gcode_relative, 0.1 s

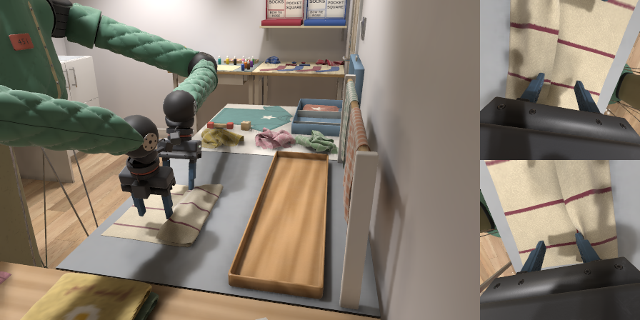R 579 -296 40, 2 22 -97, 99 -10 0, 58. L 596 -144 40, -2 -23 -97, -100 10 0, 59. Base. Camera 875 -1063 494, -11 92 -38, 99 12 -1

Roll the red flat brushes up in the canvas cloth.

G4 P0
